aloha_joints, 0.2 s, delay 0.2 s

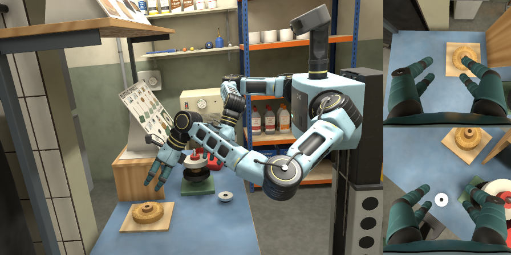R joints 94 22 -93 115 -112 70 -32, 434 62 173, 39 32 -86, 64 -77 0, 62, tips 19 -39 131, 19 40 131, -19 40 131, -19 -40 131. L joints 57 39 -42 95 -137 87 -55, 631 237 194, 57 0 -82, 0 -100 0, 51, tips 19 34 131, 19 -34 131, -19 -34 131, -19 34 131. Torso joints 732. Base. Camera 426 1066 611, 8 -95 -29, -99 -6 -9
[0.989, 0.677, -0.725, 1.657, -2.394, 1.524, -0.963, 0.46, 0.019, 0.034, 0.131, 0.019, -0.034, 0.131, -0.019, -0.034, 0.131, -0.019, 0.034, 0.131, 1.646, 0.389, -1.626, 2.012, -1.963, 1.216, -0.555, 0.56, 0.019, -0.039, 0.131, 0.019, 0.040, 0.131, -0.019, 0.040, 0.131, -0.019, -0.040, 0.131, 0.732, 0.000, 0.000, 0.000]

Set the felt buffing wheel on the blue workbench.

[0.990, 0.676, -0.725, 1.656, -2.394, 1.524, -0.963, 0.46, 0.019, 0.034, 0.131, 0.019, -0.034, 0.131, -0.019, -0.034, 0.131, -0.019, 0.034, 0.131, 1.721, 0.551, -1.545, 1.938, -1.846, 1.289, -0.629, 0.42, 0.019, -0.030, 0.131, 0.019, 0.028, 0.130, -0.019, 0.028, 0.130, -0.019, -0.028, 0.130, 0.732, 0.000, 0.000, 0.000]
